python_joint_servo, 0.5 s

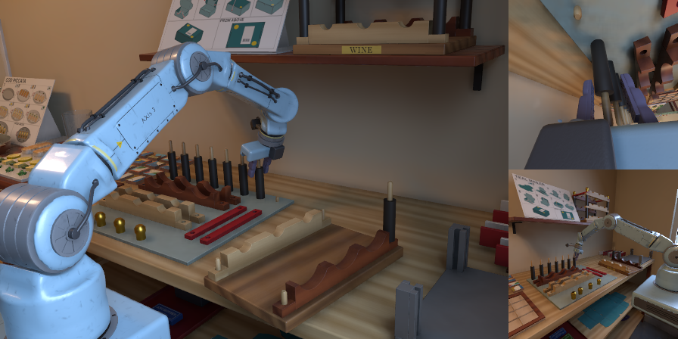R joints -11 60 -14 60 20 70 70, 746 126 89, 10 36 -93, -97 26 0, 35. Torso joints 585. Camera -258 -655 492, 74 60 -30, 61 -79 -6
arm.servo_j([-0.193, 1.046, -0.246, 1.043, 0.345, 1.222, 1.225])
arm.gripper.move(0.035)
torso.move(0.585)

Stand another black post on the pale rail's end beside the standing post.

arm.servo_j([-0.195, 1.054, -0.243, 1.048, 0.354, 1.207, 1.226])
arm.gripper.move(0.000)
